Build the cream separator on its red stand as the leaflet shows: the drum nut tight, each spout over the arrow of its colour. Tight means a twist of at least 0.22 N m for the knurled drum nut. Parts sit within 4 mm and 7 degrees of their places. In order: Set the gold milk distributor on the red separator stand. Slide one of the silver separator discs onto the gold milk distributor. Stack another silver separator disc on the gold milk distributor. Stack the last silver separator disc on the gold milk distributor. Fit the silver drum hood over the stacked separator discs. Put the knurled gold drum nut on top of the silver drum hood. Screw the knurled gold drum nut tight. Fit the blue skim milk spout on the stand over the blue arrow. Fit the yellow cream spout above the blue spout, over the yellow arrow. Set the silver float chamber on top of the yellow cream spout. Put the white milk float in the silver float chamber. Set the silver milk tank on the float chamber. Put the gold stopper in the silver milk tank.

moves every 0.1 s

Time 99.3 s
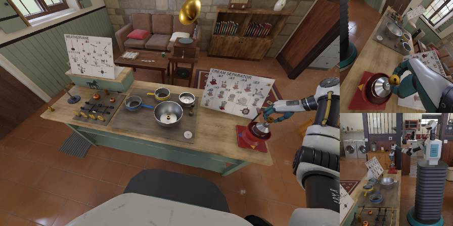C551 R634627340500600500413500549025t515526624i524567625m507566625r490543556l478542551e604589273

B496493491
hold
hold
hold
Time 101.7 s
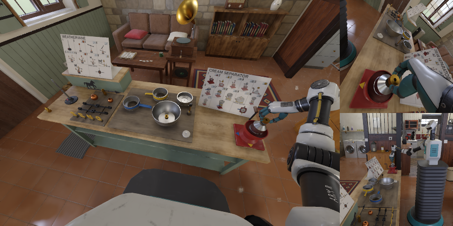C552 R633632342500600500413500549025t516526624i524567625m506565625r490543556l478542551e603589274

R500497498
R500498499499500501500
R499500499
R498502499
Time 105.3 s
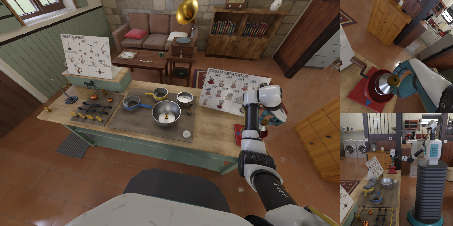C552 R633635341499600499600501490029t514524624i524569625m506567625r490543556l478542551e575612277

R499498499501445500500t500495500i500505500m500506500r500498502l500499502
R498497499501444500500i500505500m501507500r500499504l501498503
R498497499501444500500i500502500m501504500r500497504l501498505
R498497500501444500500t501500500r500499505l500499504
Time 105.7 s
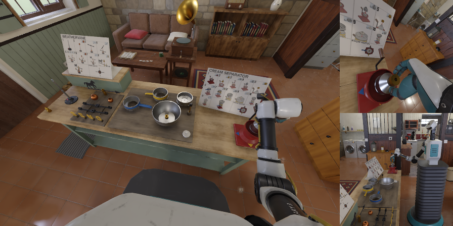C552 R633635342500600499577501564039t514520624i524574625m506574625r490540560l479540555e585617259

R499498500501444500500r500500504
R499497500501445501500r500500504l500500502
R499497499501447501500r500500502
R499497499501450501500r500500502l501500502
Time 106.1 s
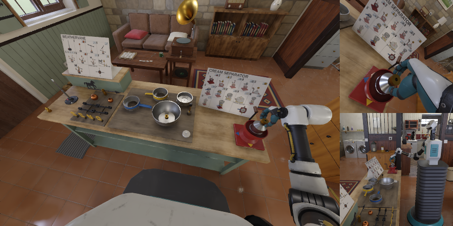C551 R633636342501600499511501599038t515520624i524573625m507574625r490540565l478539558e602609247

R499497500501451501500
R499497501501452502500
R500497501501453502500
R500497500500453501500
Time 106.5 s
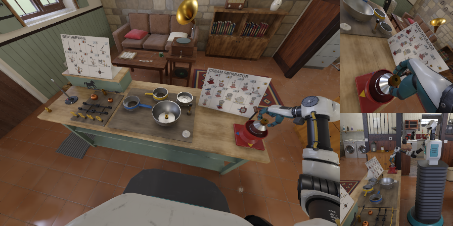C552 R633636342500600499447500585038t515520624i524573625m507574625r490541566l479540559e606601255

R499497500501455500500
R497497500501467500500
R497498499500479500500
R498498498500487500500
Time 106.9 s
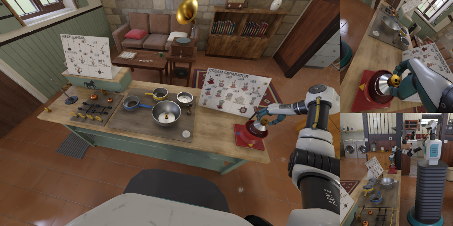C552 R633636342499600500417500555038t515520624i524573625m507574625r490541566l479540559e603592270

R499497498500489500500
R499498498500489499500
R498498499500489499500
R499498499500489499500
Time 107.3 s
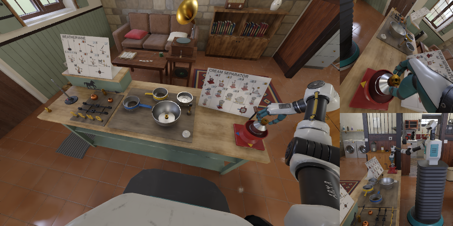C552 R633636342500600500409500542038t515520624i524573625m507574625r490541566l479540559e601587277

R498497499500489500500
R499497498500490500500
R497497498500492500500e495455525
R496497497499495499500
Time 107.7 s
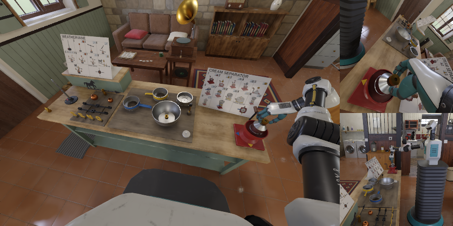C552 R633635342499600500404499529038t515520624i524573625m507574625r490541566l479540559e599573287

Re499486506
hold
hold
hold
hold
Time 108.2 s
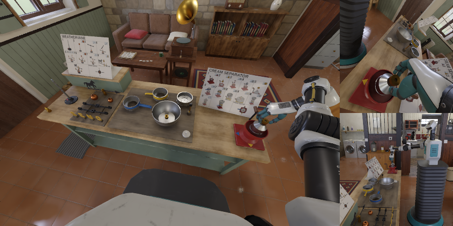C552 R633635342500600499404500528038t515520624i524573625m507574625r490541566l479540559e599569289

R497498498500501500500t500505500i500496500m500496500e502513494
R497497498e502522488
R497497497500502500500t500505500i500496500m500496500e503523488
R497497497501503500500t500504500i500496500m500496500e503518489
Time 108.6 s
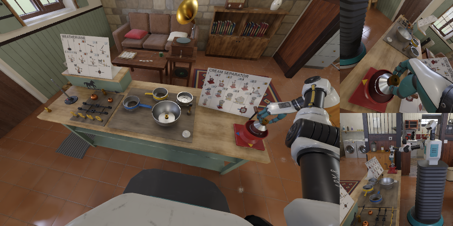C552 R633635342500600499405500530031t515524625i524569625m507570625r490541566l479540559e599576285

R498498497501509500500t500499500m500496501e505525482
R497498497500515500500i500496501m500496501
R497499497500522500500t500503499i499500500m500499500
R498498498500528500500t501512498i499498499m500497498r500500499l500500499
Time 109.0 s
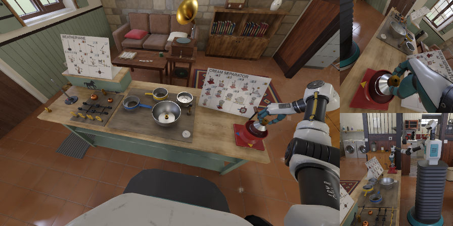C552 R633635341500600499412500548029t515523625i524566626m507567626r490541566l479540559e602589275

R499498498500531500500t502520496i499494498m499494497r500500497l500500497
R499498499500535500500t502521494i499492498m499490496
R498498500501541500500t502517495r500500497l501500498
R498498500501546500500t502512497i499494499m500491497r500500497l501501498
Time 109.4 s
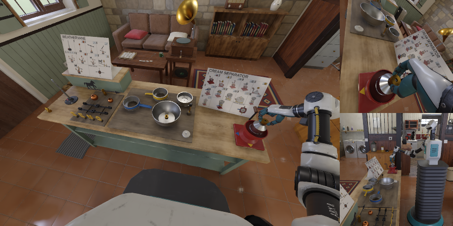C552 R632635341500600499446501584025t515528624i524566625m506568625r490540562l479540556e606600257

R498498499501547500500t501513497l501501498
R499498499500548500500i499494498r500500497l500500498
R499498499500548500500t502514496l500500498
R499498499500551500500t502516496i499492498m499489496r500501497l500500498
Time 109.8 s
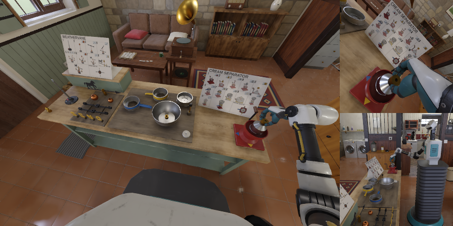C552 R632635342500600499509501600025t515527624i524566625m506568626r490540559l479540553e604607246

R499498499500553500500t502518495i499491498l500501498
R499498499499554500500
R499498499499555499500m500488495r499501499l500501499
R499498498499555499500t501517495i498491497
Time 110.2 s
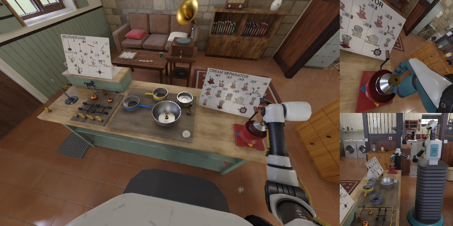C552 R632635342499600500575501566024t516528624i524566625m506568626r490542557l478541551e589617255

R499498498499555499500
R499498498498555500500r500501499
R499498498498556500500
R499498497498555500500
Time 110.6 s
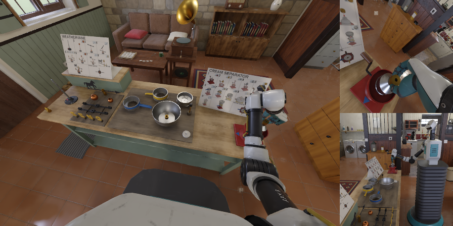C552 R633636342499600501600501495025t516528624i524566625m507568625r490543556l478542551e576614273

R498497497499540499500
R498497497499519499500
R498497496499505500500
hold
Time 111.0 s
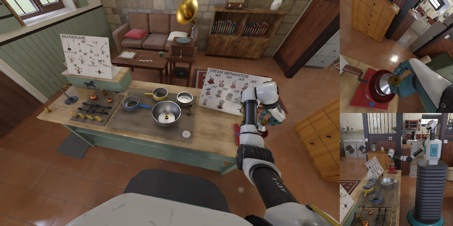C552 R633635341500600501592500460025t517528624i524566625m507568625r490543556l478542551e574608281

hold
R499497497499493501500t498512497i499494499m500493498
R499497498499484501500t499503500i500499500m500498500
R500498498499468500500t500499500i500501500m500502500
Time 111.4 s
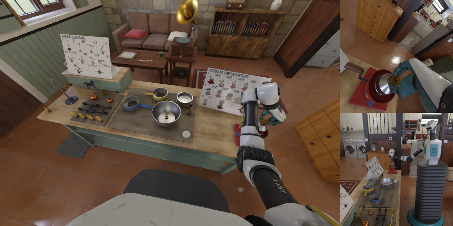C552 R633635341500600500595500469026t517527625i524567625m507568626r490543556l478542551e574610279

R500498498500453500500t500497500i500503500m500504500
R499498498500445500500t499494500i500506500m500506500r500500501l500500501
R499498498500443501500t497495499m500504500r500500503l501498503
R499499500500442501500i500502500r500499503l501498505
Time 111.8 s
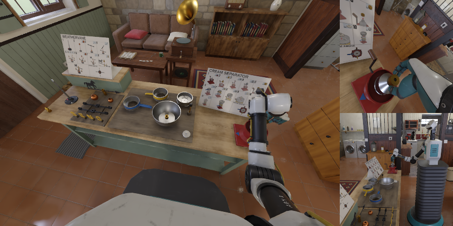C552 R633635342500600500593500537037t517521625i524573625m507573626r490542557l478541552e582617263

R499499500500442500500t498499500r500498506l500499503
R498498500500443500500
R498498499501443501500r500500503l500500502
R498497500501446501500t500501500i500501500r500500502
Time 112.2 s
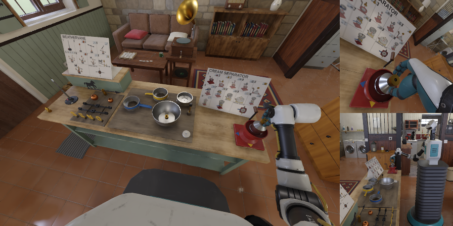C552 R633636342500600499539501592039t515520625i524573625m507573625r490541563l478540556e598612248

R499497499501448501500r500500502
R499497500501450501500r500500502l500500502
R499497500501451501500r500500502
R499497500501452501500
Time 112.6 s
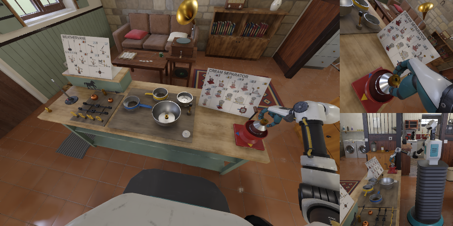C551 R633636342500600499470501595038t515520625i524574625m507573625r490541566l478540558e606603251

R499497500501453501500l501500501
R499498500501456501500
R497497500500466501500l501499501
R497497499500479500500
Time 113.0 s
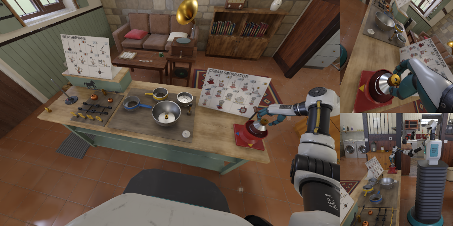C552 R633636342499600500421500562038t515520625i524574625m507573625r490541566l479539560e604594269

R498497498500487499500
R499498498500489499500
R499498499500489500500
R499498499500489500500
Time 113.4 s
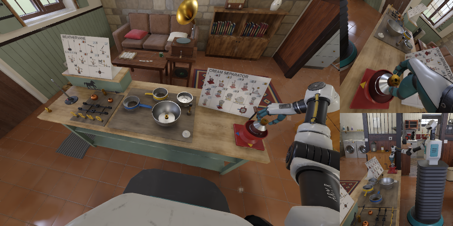C552 R633636342500600500412500547038t515520625i524574625m507573625r490541566l479539560e602588276

R498497499500489500500
R498497499500489500500
R499497499500490500500
R497497498500492499500e495459522
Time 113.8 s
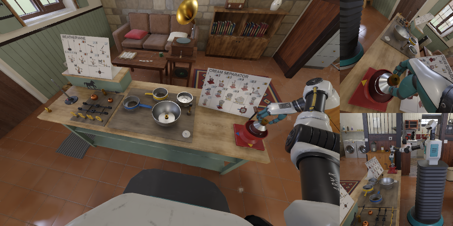C552 R633636342499600500406499533038t515520625i524574625m507573625r490541566l479539560e600576285

R495497497
hold
R497498496
R497498496500500500500
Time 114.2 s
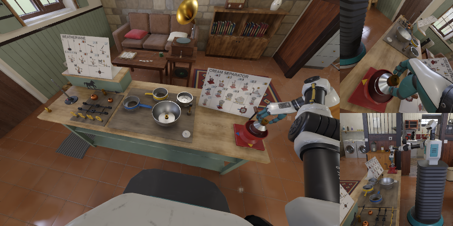C552 R633635342500600500404500529038t515520625i524574625m507573625r490541566l479539560e599570288

hold
R497497498
Rt500502500i500499500m500498500
Rt500505500i500495500m500495500e501507497
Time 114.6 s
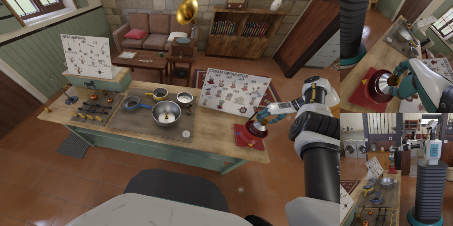C552 R633635342500600500404500529038t515521625i524574625m507573625r490541566l479539560e599570288

Rt500505500m500495500e502518492
R497498497500501500500t500505500i500495500m500495500
R497498497500502500500t500502500i500495500m500495500
R497497498500507500500t500499500i500497500m500499500
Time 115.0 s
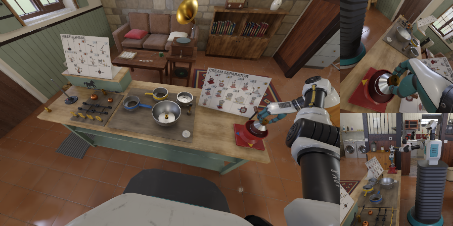C552 R633635342499600500405500530028t515525625i524568626m507568626r490541566l479539560e599576286

R498498498500513499500t500509498i499497499m499496498r500500499l500500499
R498498497500519500500t501517495i499494498m499493497r500500497l500500497
R498498498501525500500t502522493i499491497m499490496l501500497
R498497498501530500500t503520494r500500497
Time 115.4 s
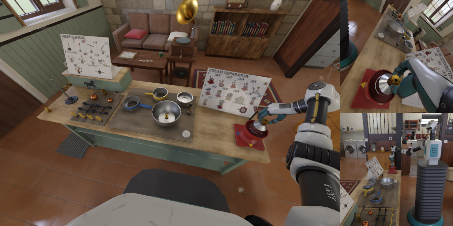C552 R633635341500600499415500553025t514527624i524567625m506567625r490540564l479539557e603591273

R498497498500533500500t503520494m500489496r500500497l501501497
R498497499500539500500r500500497
R498497499500544500500i498492498r500500497l500500498
R498497499501547500500r500500497l500500498
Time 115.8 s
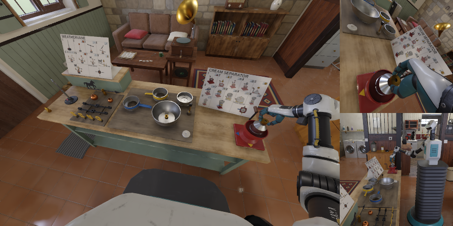C552 R632635341500600499454501589025t514527624i524566625m506567625r490540561l479540554e606601254

R498497499501547500500
R498497499500549499500t504519495r500501497l500501498
R498497499500551499500
R499497500500552499500
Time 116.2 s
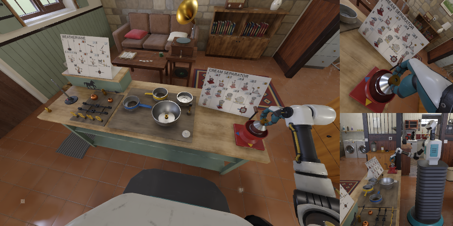C552 R632635341499600499520501598025t514528624i524567625m506568626r490541557l479540552e602609245

R499497499500554499500t504518495i499490498r499501499l500501499
R499497499499555499500
R499497499499556499500
R499497500499555499500i498489497r500502499l500501500
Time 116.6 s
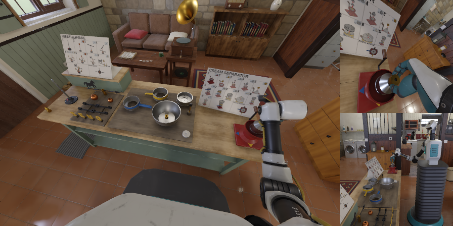C552 R633635341499600500582501557025t516528624i525567626m506568626r490542556l478541551e586617257

R499497499499556499500
R499497499498556500500
R499497499498555500500
R498497499498547499500
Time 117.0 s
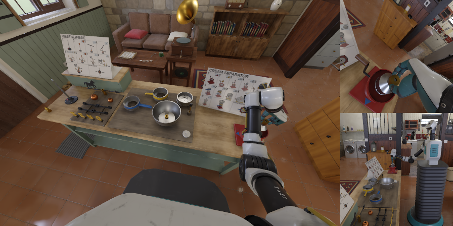C552 R633635341499600500598501483025t517527624i524566625m506567625r490543556l478542551e575612276

R498497499499527499500
hold
hold
R499497498500493500500t500517495i498492498m500491497
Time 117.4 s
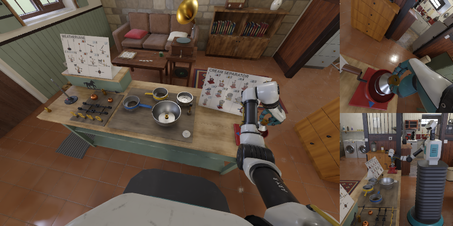C552 R633635341500600500592500460025t517527624i524567625m506567625r490543556l478542551e574608282

R499497499500484500500t500507498i499497499m500496499
R499498499500468500500t499499500i500501500m500501500
R499498499500453500500t499497500i500503500m500503500
R499498499500445500500t499496500i500504500m500505500
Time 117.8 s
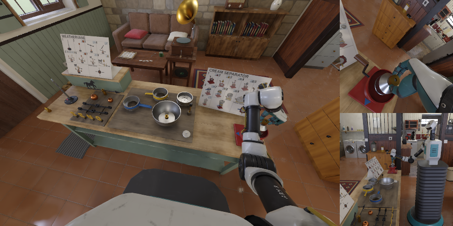C552 R633635341499600500600501500029t517524625i524569626m506568626r490543556l478542551e577614272

R499498499500444500500t498495500i500505500m500506500r500498503l501498502
R499498499501443500500m500504500r500499503l500499503
R499497500501443500500t499498500m500501500r500498506l501498505
R498497500501444501500r500499504l500499504
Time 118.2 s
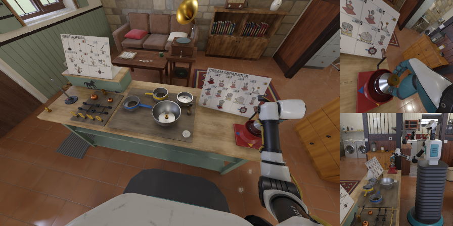C552 R633635342500600499571501571039t516520625i524574626m506574626r490542560l478540554e590616254

R498497500501444501500
R498498499501447501500r500500502l500500502
R499497500501449501500r500500502
R499497500501451501500r500500502l500500502
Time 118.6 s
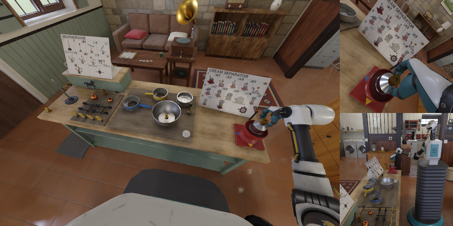C551 R632635342500600498503502600039t516520625i524574626m506573626r490541563l478540558e604607247

R499497500501451501500r500500502
R499498500501452501500l501500501
R500497501501453501500r500499501
R499497500501456501500
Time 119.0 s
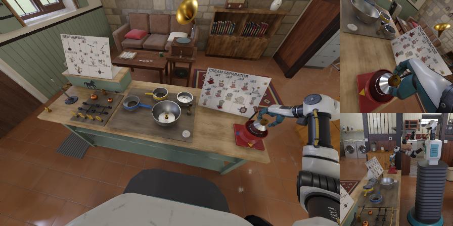C552 R633635342500600499440501580039t516520625i524574626m506573626r490541565l479540559e606599259

R498497500500467501500
R497497499500480500500
R498497498500487499500
R499498498500489499500
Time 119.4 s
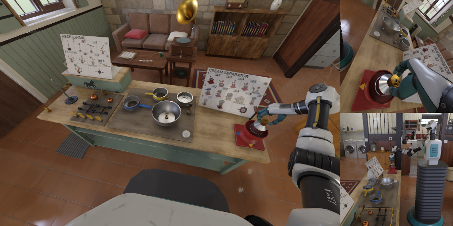C552 R633635341500600500416500554039t516520625i524574626m506573626r490540566l479540559e603591272

R499498499500489500500
R498498499500489500500
R498498499500489500500
R498498499500489499500
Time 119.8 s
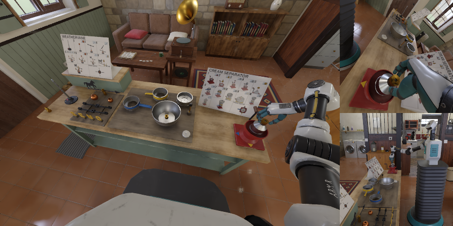C552 R633635342499600500408499540039t516520625i524574626m506573626r490540566l479540559e601585279

R499497499500490499500
R497497498500491500500e495455524
R495497497500494500500e496464518
hold
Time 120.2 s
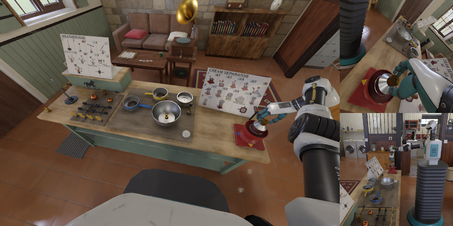C552 R633635342499600500404499528039t516520625i524574626m506573626r490540566l479540559e599570288

R497498496
hold
hold
hold
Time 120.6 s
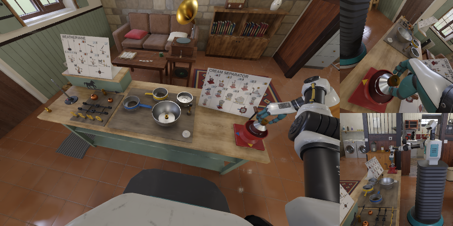C552 R633635342499600500404500528039t516520625i524574626m506573626r490540566l479540559e599570288

R497497498t499505500i499494500m500495500
R497498498500501500500t499506500
R498498498500502500500i500494500m500494500e502514494
R498498498500504500500t500505500i500494500m500494500e503529486
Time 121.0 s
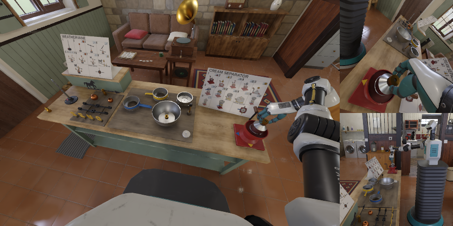C552 R633635342499600500405500530029t515525625i524569626m506568626r490540566l479540559e599571288

R498498497500508499500t500501499i500498499m500499499e505541476
R498498497500513499500t501508498i499495498m500496498r500500499
R498498497500520500500t502517496i499492498m500493497r500500497l500500497
R498498498500527500500t502520494i498489497m500489496
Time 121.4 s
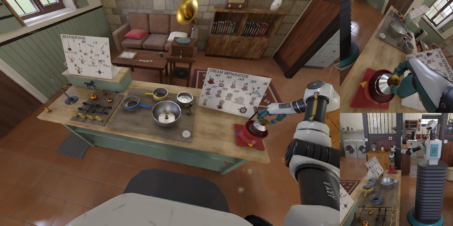C552 R633635342500600499413501550026t514526624i524567625m506568625r490540564l479540557e602588276

R498498498500531500500r500500497
R498498498501534500500t503520494i498489497r500500497l501501498
R498497498501540500500t504520494m499489496l501501498
R498497498501545500500r500500497l500501498
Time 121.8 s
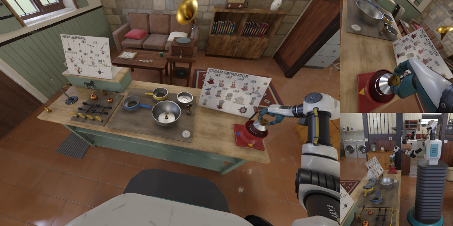C552 R632635341500600499449501586025t513527624i524567625m506568625r490540560l479541555e606599258

R498497498500547500500
R498497499500548500500t506519495r500501497l500500498
R498498499500549500500
R498497499501551500500l500501498
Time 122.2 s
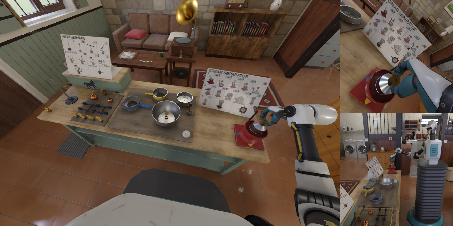C552 R632636342499600499514501599025t514527624i524567625m505568625r490541557l479541552e604607246

R498497499500553499500
R498498499500555499500r499501499
R498497499499555499500
R498497499499555499500
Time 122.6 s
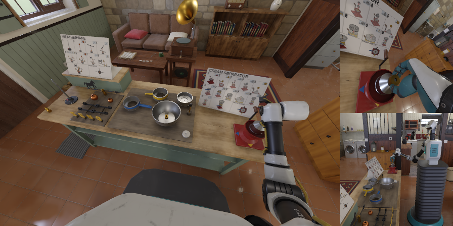C552 R632635342499600500579501562025t516528624i524568626m505568625r490542556l478542551e589617254

R498498499499556499500i498487497r500502499l500500499
R498497499499556499500
R498497499499555499500
R498498499499555500500
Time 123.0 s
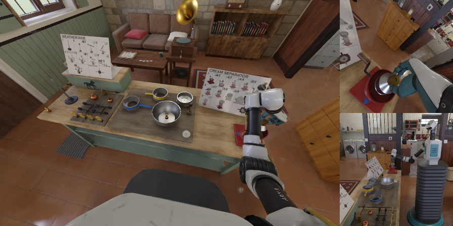C552 R633636341499600501599501489025t517527624i524568626m505567625r490543556l478542551e576615272

R498497499499543499500t501518494
R498497499498523499500
R498497499499507500500
hold
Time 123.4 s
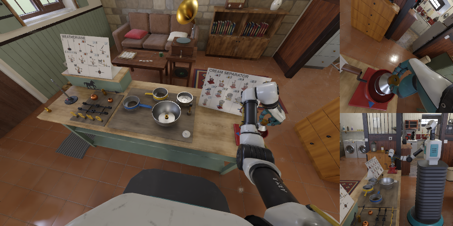C552 R633636341500600500592500460025t517527624i524567626m505567625r490543556l478542551e574608281

hold
R499497499499493500500t500514496i498491497m500493497
R499498500499484500500t500505499i499497499m500498499
R499498500500468500500t500499500i500501500m500501500
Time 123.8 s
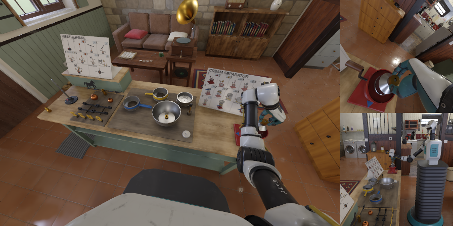C552 R633636341500600499597500474027t517526624i524568626m505567625r490543556l478542551e574610280

R499498499501453500500t500497500i500503500m500503500
R500498499501446500500t500495500i500505500m500505500
R500498499500444500500t498494500i500506500m501506500r500498504l501498504
R499498499500444500500t498497500i500503500m501503500l500499503
